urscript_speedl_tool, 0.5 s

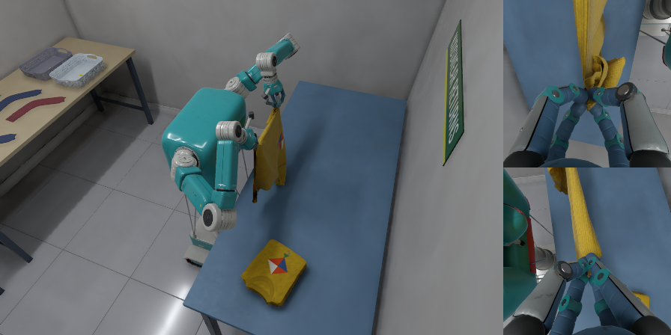R -25 897 917, 37 78 51, 33 40 -85, 0, tips 0 -2 124, 6 0 128, 0 10 129, -5 0 128. L 77 919 1180, 21 98 -7, -91 17 -39, 5, tips 0 10 119, 6 0 119, 0 -9 119, -7 0 119. Base. Camera 1383, -3 75 66, 100 4 0

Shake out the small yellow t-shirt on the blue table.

speedl(in_tool([-0.086, -0.072, -0.017, 0.04, -0.52, -0.29]), a=5) # right
rq_move(255) # right
set_thumb([0.000, 0.000, 0.000]) # right
set_index([0.000, 0.000, 0.000]) # right
set_middle([0.000, 0.000, 0.000]) # right
set_ring([0.000, 0.000, 0.000]) # right
speedl(in_tool([-0.080, 0.078, -0.021, -0.30, -0.29, 0.00]), a=5) # left
rq_move(255) # left
set_thumb([0.000, 0.000, 0.000]) # left
set_index([0.000, 0.000, 0.000]) # left
set_middle([0.000, 0.000, 0.000]) # left
set_ring([0.000, 0.000, 0.000]) # left
set_base([0.000, 0.000, 0.000])
